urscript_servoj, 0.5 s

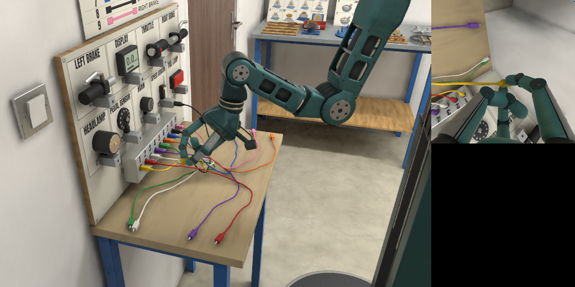R joints -26 11 109 1 -111 -24, 481 242 1021, 51 56 -66, 39 53 75, 21, tips 0 29 103, 12 7 149, -12 7 149. Torso joints 816. Base. Camera 196 970 1511, 25 -83 -50, -96 -29 0
servoj([-0.4532, 0.1974, 1.9093, 0.0180, -1.9454, -0.4169])
rq_move(218)
set_thumb([0.000, 0.029, 0.103])
set_index([0.012, 0.007, 0.149])
set_middle([-0.012, 0.007, 0.149])
set_torso([0.816])
set_base([0.000, 0.000, 0.0000])

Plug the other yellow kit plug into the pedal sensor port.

servoj([-0.4116, 0.2160, 1.8738, 0.0124, -1.9462, -0.3198])
rq_move(244)
set_index([0.000, -0.001, 0.142])
set_middle([0.000, -0.001, 0.141])
set_base([0.000, 0.000, -0.0006])
